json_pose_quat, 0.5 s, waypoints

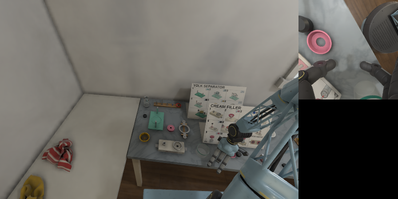R 447 -260 846, -2 1 -100, -75 67 3, 58, tips 0 -42 166, 30 122 159, 0 39 168, -30 122 159. Base. Camera 23 206 1736, 73 2 -68, 3 -100 0
{"arm": {"position": [0.447, -0.260, 0.846], "rotation": [0.009, 0.409, -0.912, -0.011], "gripper": 0.058, "thumb": [0.000, -0.042, 0.166], "index": [0.030, 0.122, 0.159], "middle": [0.000, 0.039, 0.168], "ring": [-0.030, 0.122, 0.159]}, "base": [0.000, 0.000, 0.000]}

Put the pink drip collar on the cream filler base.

{"arm": {"position": [0.447, -0.260, 0.872], "index": [0.030, 0.126, 0.155], "middle": [0.000, 0.040, 0.168], "ring": [-0.030, 0.125, 0.157]}, "base": [0.000, 0.000, -0.001]}
